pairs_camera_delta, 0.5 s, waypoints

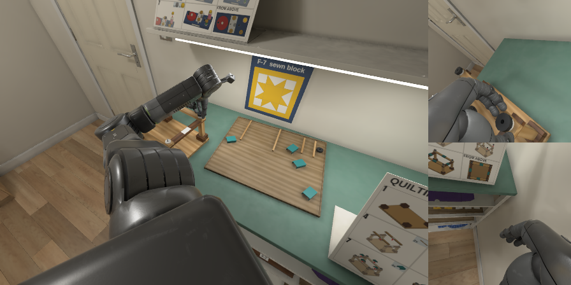R 431 487 102, -24 73 64, 92 -4 39, 96, tips 15 -12 123, 21 106 124, 4 106 125, -13 107 122, -28 104 102. L -59 -128 743, 1 69 72, 50 62 -60, 32, tips 16 -23 124, 24 -70 125, 6 -70 125, -10 -41 66, -21 -39 60. Base. Head 62 46. Camera 618, 0 -70 -72

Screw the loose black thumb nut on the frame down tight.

R: position x=+0 y=-1 z=+1 rotation rx=+0.0 ry=-0.1 rz=+0.1 | L: position x=+0 y=+0 z=+0 rotation rx=-0.1 ry=+0.7 rz=+0.8 grip=-10 thumb thumb_x=-1 thumb_y=-6 thumb_z=+0 index index_x=+0 index_y=+4 index_z=+0 middle middle_x=+0 middle_y=+6 middle_z=+0 ring ring_x=+0 ring_y=+0 ring_z=+0 little little_x=+0 little_y=+0 little_z=+0 | base forward=+0 left=+0 turn_left=+0.0
